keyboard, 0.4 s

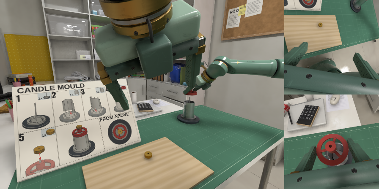R 275 171 767, -39 69 61, 83 -2 55, 73. L 26 52 233, 21 77 60, 95 -31 6, 110. Camera 1105, 0 24 97, 100 0 0

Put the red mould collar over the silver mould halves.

R> d1 f7 w1 x10
